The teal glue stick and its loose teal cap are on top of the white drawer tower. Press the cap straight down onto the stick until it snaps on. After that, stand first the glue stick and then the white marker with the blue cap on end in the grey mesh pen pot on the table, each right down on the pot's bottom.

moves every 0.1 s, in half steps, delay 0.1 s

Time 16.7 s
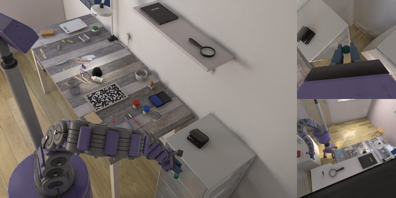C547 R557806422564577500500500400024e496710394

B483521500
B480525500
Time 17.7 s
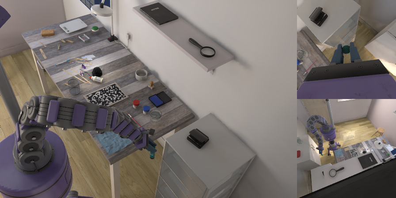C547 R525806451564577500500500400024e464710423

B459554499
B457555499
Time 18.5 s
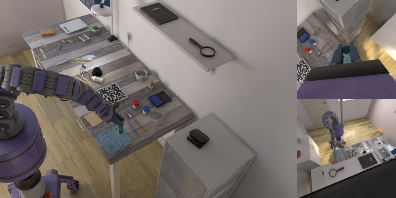C547 R480806492564577500500500400024e419710463

B456559500
B456559499
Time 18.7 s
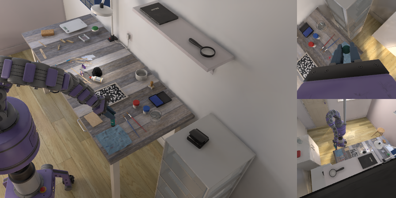C547 R468806504564577500500500400024e407710475

B455558499
B456557500
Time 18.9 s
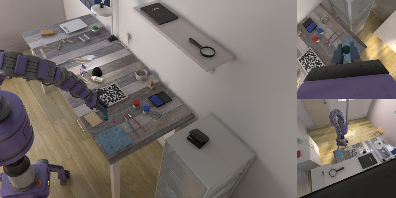C547 R457806515564577500500500400024e395710485

B458555500
B459554499
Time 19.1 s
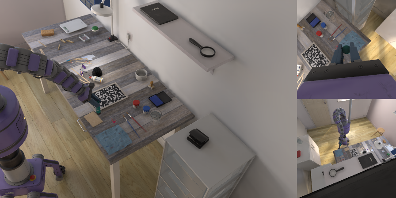C547 R445805525564577500500500400024e384710496

B461551499
B463549500
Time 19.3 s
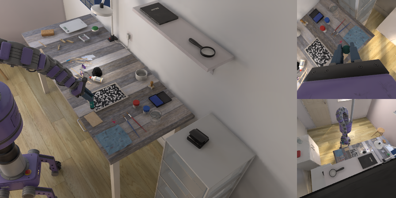C547 R434806535564577499499500400024e373710506

B465546500
B467544500
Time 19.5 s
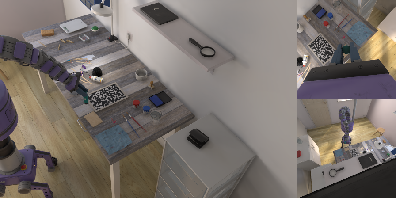C547 R424806545564577499499500400024e363710515

B468541500
B471537500
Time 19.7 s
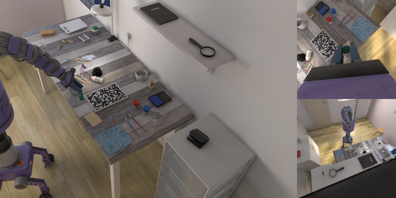C547 R416806553564577499499500400024e354710523

B474535499
B477530499
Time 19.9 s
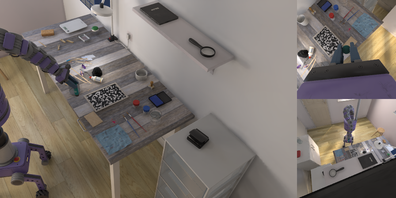C547 R408806560564577499499500400024e346710530

B480526500
B483523500
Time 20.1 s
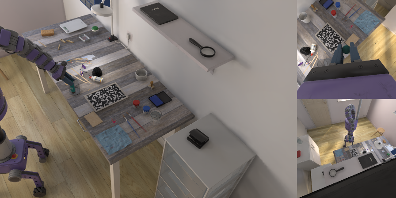C547 R402806566564577499499500400024e340710536

B486519500
B488515500
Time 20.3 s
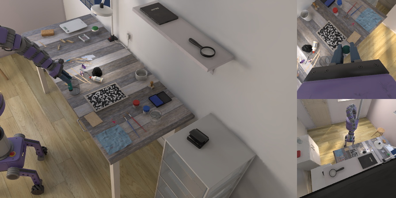C547 R398806569564577499499500400024e336710540

B491511500
B495507500
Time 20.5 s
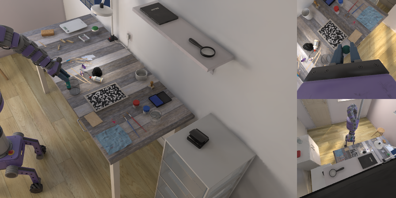C547 R394806573564577499499500400024e333710543

hold
hold
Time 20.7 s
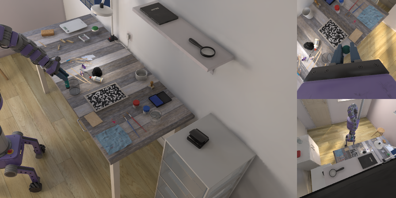C547 R392806574564577499499500400024e331710545

hold
hold
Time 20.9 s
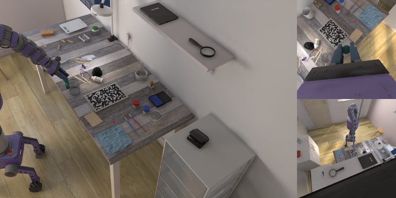C547 R392806574564577499499500400024e331710545

hold
hold
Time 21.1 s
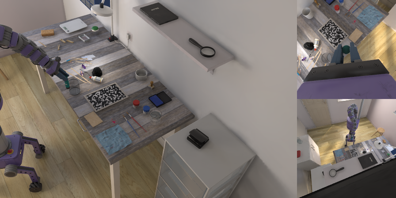C547 R392806574564577499499500400024e331710545

R498498511
R497498525
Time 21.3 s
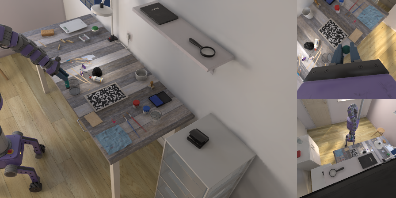C547 R392806574564577499499500400024e331710545

R494498551
R493498571501500502500
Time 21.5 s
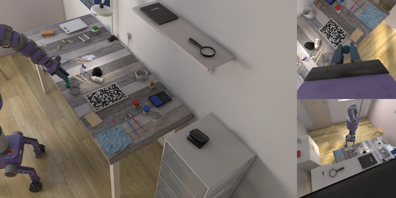C547 R392806577564577499499500400024e331710547

R492498588499500503500e507492593
R493498597e505494606
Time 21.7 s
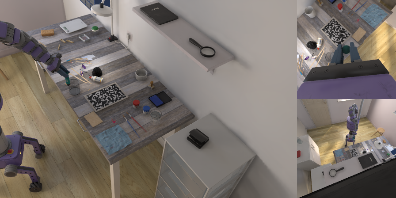C547 R392806584564577500499500400024e332710554

R490498601e501498606
R490498596500500500500
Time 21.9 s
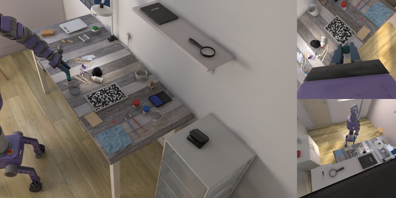C547 R391806595563578499499500400024e333709566

R493498590501500502500
R493500578
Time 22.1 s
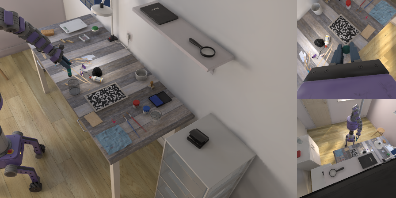C547 R391806606563578499499500400024e332709577

R495498555500498500500
R494496532
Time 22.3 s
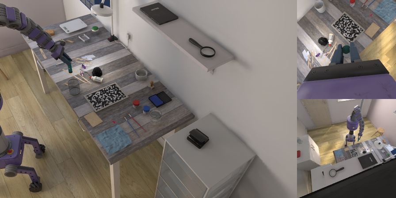C547 R390806615562579499499500400024e331709586

R497496514
hold
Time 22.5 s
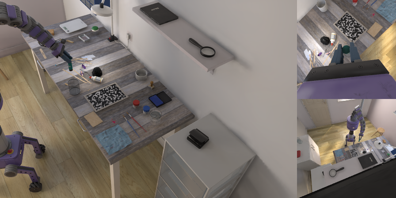C547 R390806620562579500500500400024e330710589

hold
hold
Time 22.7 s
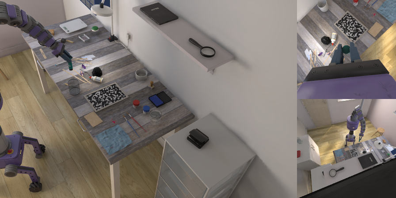C547 R390806620562579500500500400024e330710590

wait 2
R500496496
R498496494
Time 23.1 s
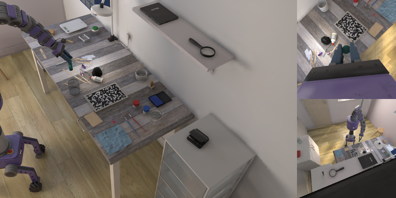C547 R390806620562579500500500400024e330710590

hold
hold
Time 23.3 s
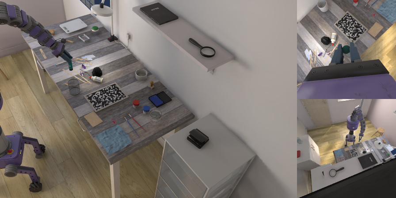C547 R390806620562579500500500400024e330710589

hold
R499500498
R499512498e498514508
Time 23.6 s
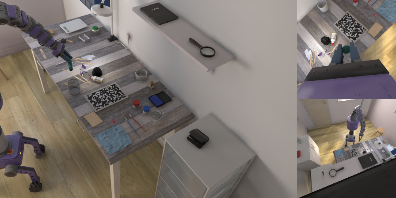C547 R390806620562579500500500400024e330710589

R498528497e500530507
R498540497e502542506
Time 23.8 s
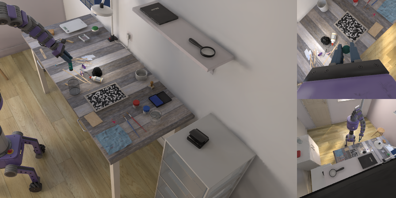C547 R390808620562579500500500400024e331711590

R499542498e503544508
R497538499e502540506
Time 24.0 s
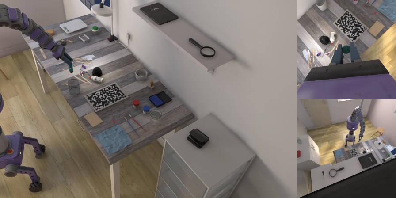C547 R390812620562579500500500400024e331715590

R496530498e499534503
R498528497e501532502
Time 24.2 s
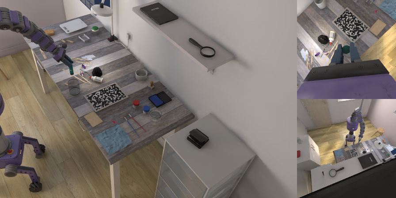C547 R390817620562578500500500400024e331720591

R498528497e501534502
R498532497e499536503
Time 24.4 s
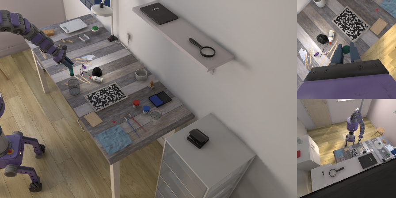C547 R390821620562578500500500400024e331723591

R498532497e501538502
R499536498e500540504
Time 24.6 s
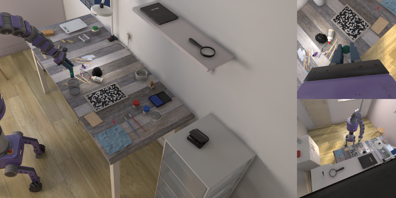C547 R390824620562579500500500400024e331727590

R499534498e499540503
R499522498e497530499
